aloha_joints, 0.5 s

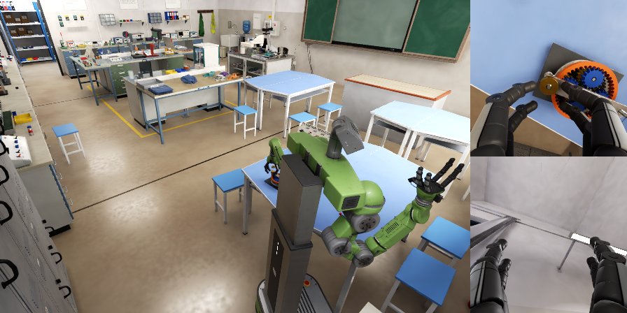R joints 5 -27 68 104 -4 46 -9, 324 -238 694, -9 -8 99, -99 -8 -9, 126, tips 18 -74 147, 18 74 147, -18 74 147, -18 -74 147. L joints 96 26 20 72 105 165 148, 30 703 88, 0 -1 -100, 75 -66 0, 37, tips 19 27 147, 18 -27 147, -18 -26 147, -18 26 147. Torso joints 641. Base. Camera -598 -882 1233, 18 84 -51, 98 -20 0
[1.671, 0.460, 0.352, 1.250, 1.827, 2.881, 2.577, 0.30, 0.019, 0.027, 0.147, 0.018, -0.027, 0.147, -0.018, -0.026, 0.147, -0.018, 0.026, 0.147, 0.080, -0.467, 1.184, 1.815, -0.067, 0.808, -0.162, 1.00, 0.018, -0.074, 0.147, 0.018, 0.074, 0.147, -0.018, 0.074, 0.147, -0.018, -0.074, 0.147, 0.641, 0.000, 0.000, 0.000]

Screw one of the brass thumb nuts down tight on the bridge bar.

[1.672, 0.458, 0.361, 1.238, 1.831, 2.874, 2.540, 0.18, 0.019, 0.020, 0.147, 0.018, -0.020, 0.147, -0.018, -0.020, 0.147, -0.018, 0.020, 0.147, 0.080, -0.467, 1.184, 1.815, -0.067, 0.808, -0.162, 1.00, 0.018, -0.074, 0.147, 0.018, 0.074, 0.147, -0.018, 0.074, 0.147, -0.018, -0.074, 0.147, 0.641, 0.000, 0.000, 0.000]
